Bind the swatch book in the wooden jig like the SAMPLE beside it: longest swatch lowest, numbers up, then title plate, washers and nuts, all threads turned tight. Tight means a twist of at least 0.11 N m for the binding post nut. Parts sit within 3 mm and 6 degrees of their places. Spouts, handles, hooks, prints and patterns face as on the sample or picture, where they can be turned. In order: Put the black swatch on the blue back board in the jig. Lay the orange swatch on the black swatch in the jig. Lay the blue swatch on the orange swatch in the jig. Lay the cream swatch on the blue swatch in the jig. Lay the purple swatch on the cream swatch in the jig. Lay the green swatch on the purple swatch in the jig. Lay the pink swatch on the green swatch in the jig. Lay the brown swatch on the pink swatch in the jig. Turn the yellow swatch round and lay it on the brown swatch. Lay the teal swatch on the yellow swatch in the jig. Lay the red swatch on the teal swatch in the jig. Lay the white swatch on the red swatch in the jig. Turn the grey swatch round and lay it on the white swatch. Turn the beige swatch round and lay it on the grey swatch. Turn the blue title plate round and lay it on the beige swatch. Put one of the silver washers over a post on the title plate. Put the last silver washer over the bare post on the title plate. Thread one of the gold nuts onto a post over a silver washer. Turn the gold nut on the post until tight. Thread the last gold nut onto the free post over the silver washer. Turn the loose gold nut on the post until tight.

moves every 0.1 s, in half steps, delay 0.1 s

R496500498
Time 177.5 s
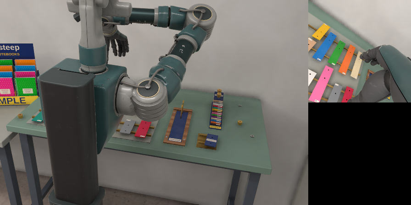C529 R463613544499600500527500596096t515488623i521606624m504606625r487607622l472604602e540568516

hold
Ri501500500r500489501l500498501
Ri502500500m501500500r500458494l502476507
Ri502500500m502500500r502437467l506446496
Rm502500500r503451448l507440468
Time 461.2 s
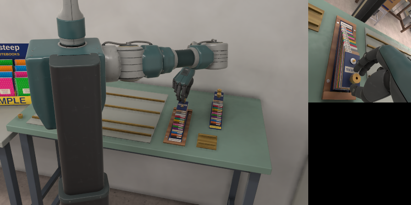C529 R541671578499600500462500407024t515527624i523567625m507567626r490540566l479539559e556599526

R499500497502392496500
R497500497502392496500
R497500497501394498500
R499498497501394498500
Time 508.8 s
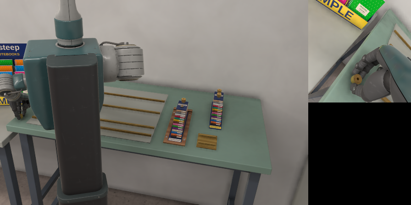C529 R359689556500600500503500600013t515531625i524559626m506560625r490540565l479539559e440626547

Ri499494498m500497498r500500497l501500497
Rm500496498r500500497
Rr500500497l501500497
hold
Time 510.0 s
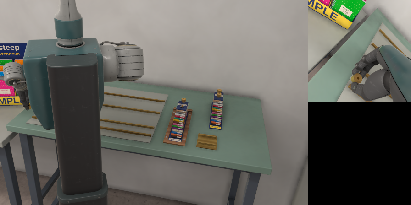C529 R373674557499600500507500600012t515532624i525559626m506560626r490541557l478541551e452621556

R560446502499506497500i498492497r499502499e543440536
R573460503498508499500e547422538
R586474502500512500500e555416534
R599486503501514498500e566424528
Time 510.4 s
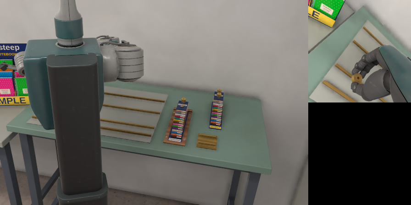C529 R389665558499600500513500599012t515533624i524559626m506560625r490543556l478542551e463606564

R605496504501514498500e576442522
R606502502498514499500e579452514
R606502502498514499500e574438510
R605500504500514500500
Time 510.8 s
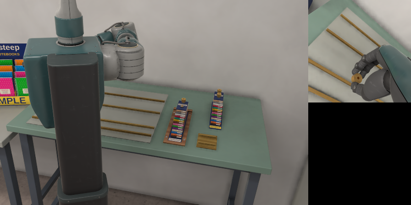C529 R415665559499600500524500597012t515533624i524559626m506560625r490543556l478542551e479593567

R605500504501516498500e583466499
R605498504499514497500
R603498503499514497500
R605500504500514500500
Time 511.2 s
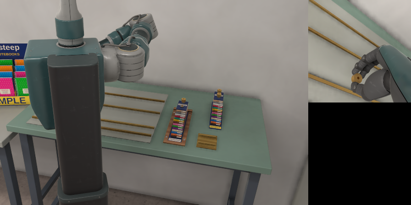C529 R436665561500600500534500594012t515533624i524559626m506560625r490543556l478542551e499588566

R606500502500514500500
R604500501501514498500
R603500503501514498500
R603500503500514500500
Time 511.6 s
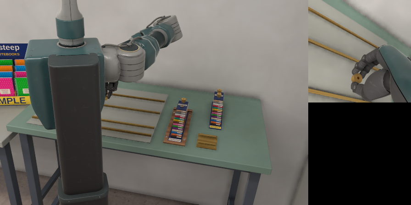C529 R459665562500600500543500590012t515533624i524559626m506560625r490543556l478542551e523587558

R606500502500514500500
R606500502501514498500
R603500503501514498500
R603500503500516500500
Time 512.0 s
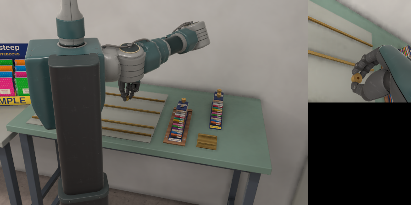C529 R482665564500600500553500585012t515533624i524559626m506560625r490543556l478542551e547588539

R603500503500514500500e591528376
R606500502501514498500
R606500502501514498500
R603498503500514500500
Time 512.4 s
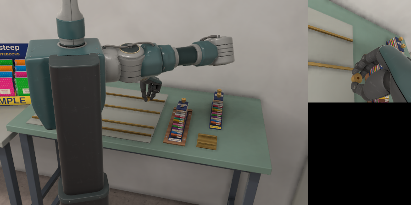C529 R506665565500600500561500579012t515533624i524559626m506560625r490543556l478542551e563593512

R601498502500514500500
R591498502500514500500
R578500501501512498500
R569500501501510498500
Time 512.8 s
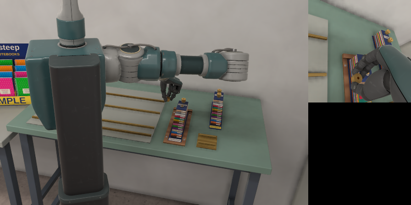C529 R526665566500600500569501572012t515533624i524559626m506560625r490543556l478542551e568597492

R565500502500508500500e501514446
R554500501500508500500
R539498501t502512497m500494497
R520500500501502498500
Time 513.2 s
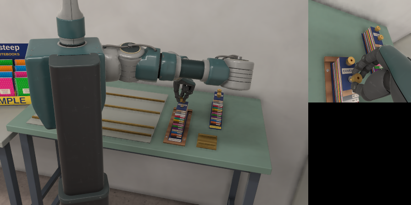C529 R538665567500600499572501569012t515532624i524559626m506560625r490543556l478542551e568599483

hold
hold
hold
hold
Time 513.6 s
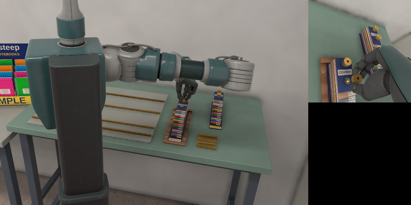C529 R539665567500600500573500569012t515532625i524559626m506559625r490543556l478542551e568599483

hold
R496498500
R494498499
hold
hold
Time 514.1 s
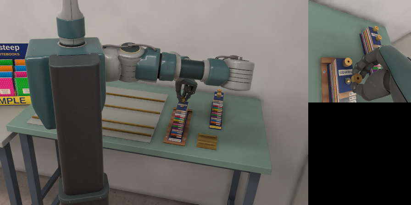C529 R538665567500600500573500569012t515532625i524559626m506559625r490543556l478542551e568599483

hold
R500506500501500503500
R500514500503500503500
R501516498503502503500
R500514500503500503500t501513496m500496498
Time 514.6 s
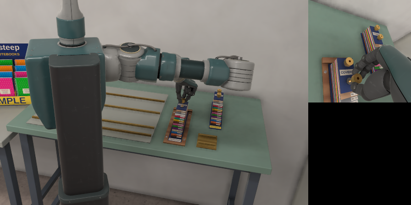C529 R539668567498600501573501568012t515532625i524559626m506559625r490543556l478542551e568598483

R498512499
R498508499
R498506499
R498508499
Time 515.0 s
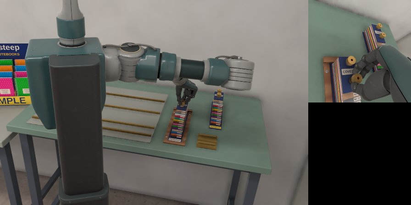C529 R539670567497600502573501568012t514532624i524559626m506560625r490543556l478542551e568598483

R499508497
R499506497
hold
hold
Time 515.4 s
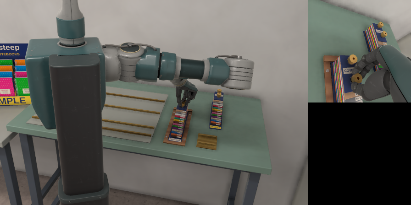C529 R539671567497600502573501569012t514532624i524559626m506560625r490543556l478542551e568598484

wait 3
R498500499497526497500t502511497m500496499
R498500499495552496500
R497500501495576496500t502510498i498493498
R497500501496596498500t503510498m500497499
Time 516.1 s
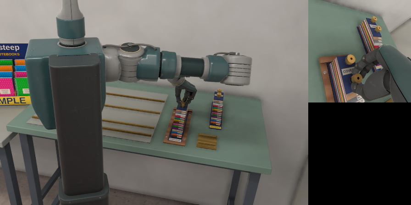C529 R539671567499600501588501547012t514532625i524559626m506560625r490543556l478542551e567596497

R498500499498604499500
R498500499498606499500t503510497i499495498
R499500497498606499500l500500501
R499500497500606500500r500500501
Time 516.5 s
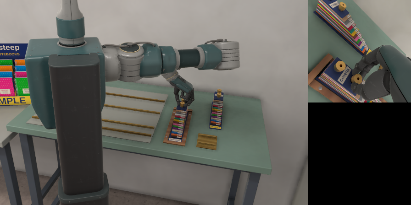C529 R539672567500600500596500472013t514531625i524558626m506560625r490543556l478542551e561592516

R499500497500606500500
R499498497499606502500
R497498497499606502500
R497500497499606502500
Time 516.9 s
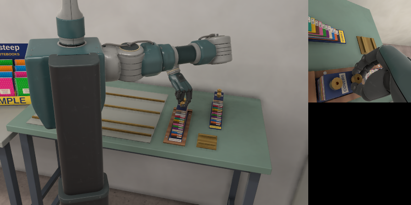C529 R539672567500600500548500412013t514532625i524559626m506560625r490543557l478542552e558592522

R499500497500606500500
R499498497500604500500
R499498497500604500500
R499498497502604501500
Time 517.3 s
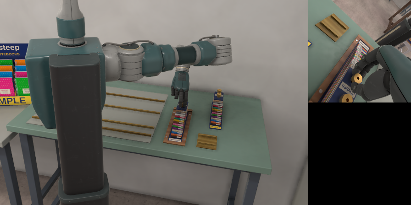C529 R539672567500600500471500404013t514532624i524559626m506560625r490543557l478542552e560593519

R499498497502606501500
R497498497500606500500
R497498497499604502500e523504427
R497498497500604500500
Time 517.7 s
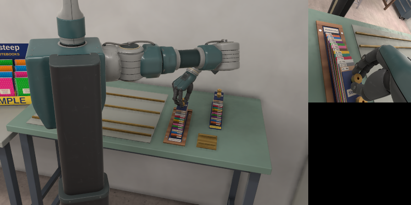C529 R539672567500600499411500454013t514532624i524559626m506560625r490543557l478542552e566594505

R497498497500604500500
R497498497500604500500
R499500497500606500500
R499500497501602498500
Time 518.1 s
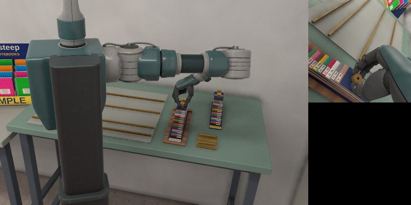C529 R539672567500600499405500531013t514532624i524559626m506560625r490543557l478542552e569592486

R499498497501584498500
R496498498502564501500t502507499i499495499m500498499
R496498500502536501500t501502500i500498500m500499500e501528463
Rt500499500i500501500m500501500
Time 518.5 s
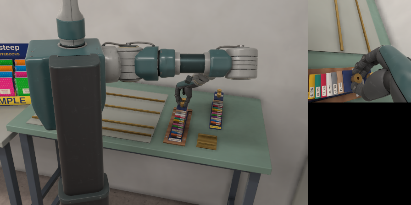C529 R539672567499600500437500578013t514532625i525559626m506560625r490543557l478542552e568589476

Rm500501500
Rt500498499i500502499m500502499
Rt500498500i500502500m500502500
Rt500495500i500507500m500505500r500499501l500499501
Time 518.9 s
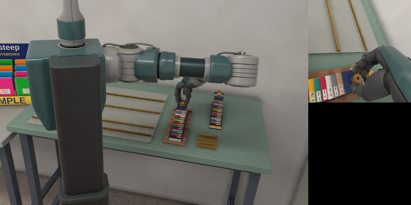C529 R539672567499600500439500579017t514529624i525561626m506562625r490543557l478542552e568592475

Rt501497500i499506500r500498503l501498503
Rr500499503l500499502
Rt501500500i499501500r500497504l501499505
Rr500499505
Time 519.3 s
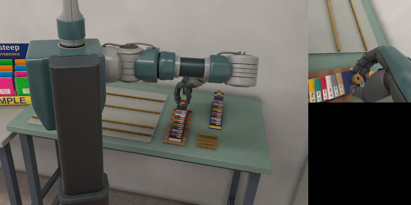C529 R539672567499600500438500579026t515526624i524567626m506567625r490541560l478540554e568592475

Rl501499504
Rr500501503
hold
Rl500500501
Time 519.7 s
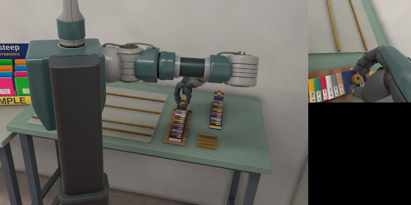C529 R539672567499600500438500579026t515526625i524567626m506567625r490540565l479539559e568592475

R498500499500496500500r500500501
R499496497500476500500
R501492498500452500500
R498494499500424500500e501522548
R498496499501404498500
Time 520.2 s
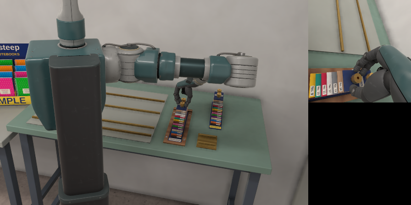C529 R539671567500600499416500554026t515526625i524567626m506567625r490540566l478539560e569595480

R497494501503396499500
R497496501500394500500
R497496501500394500500
R496498500500394500500
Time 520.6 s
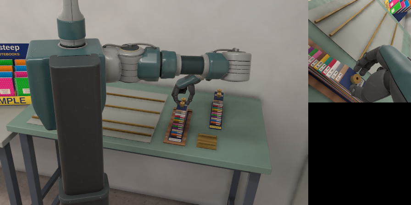C529 R539670567500600500401500488026t515526625i524567626m506567625r490540566l478539560e567594500

R496500498501394498500
R496500498501394498500e476496581
R499500497499394497500
R499500497499394497500
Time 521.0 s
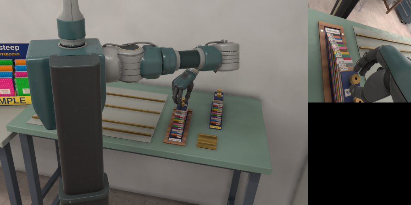C529 R539670568499600500439500421026t515526625i524567626m506567625r490540566l478539560e562594516

R497500497501394498500
R497500497501394498500
R497500497501394498500
R497500497501396498500
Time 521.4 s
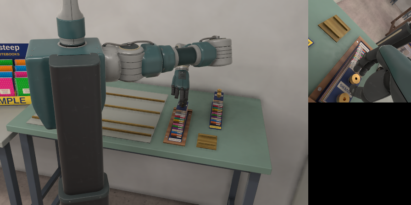C529 R539670567499600500515500401026t515526625i524567626m506567625r490540566l478539560e559594522

R499498497501396498500
R499498497501396498500
R497498497500396500500
R497500497500396500500
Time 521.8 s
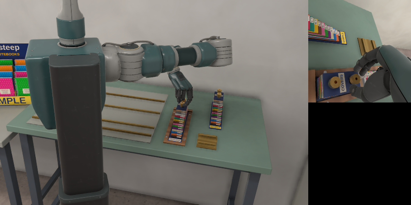C529 R539670568500600500581500441026t515526625i524567626m506567625r490540566l478539560e561594518

R499502497503396499500
R499502497503396499500
R499500497500394500500
R499500497500398500500
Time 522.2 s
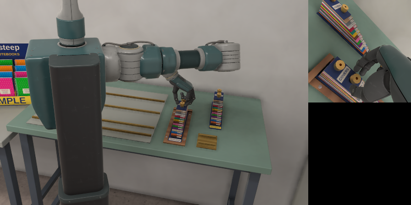C529 R538671567500600500599501516026t515526625i524567626m506567625r490540566l478539560e566594503

R500502496502416501500
R499502497502436501500
R500500500503464499500
hold
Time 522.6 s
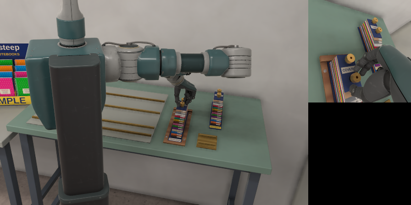C529 R538671567500600499574500567026t515526625i524567626m506567625r490540566l478539560e568591489

R498500499
hold
hold
hold
R501498498
